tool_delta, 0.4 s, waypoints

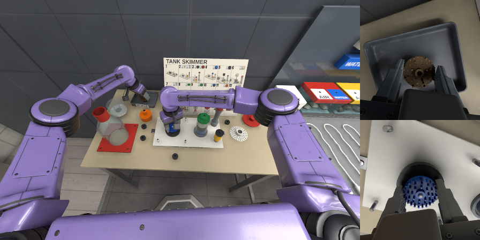R -39 558 362, 0 100 0, 88 0 47, 50. L -223 562 591, 19 94 29, 85 0 -53, 51. Base. Head -3 54. Camera 1386, 0 81 59, 100 0 0

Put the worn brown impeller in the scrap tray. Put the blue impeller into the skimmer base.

R500500500500500500490 L501499495500500500490 B500500500 E500500
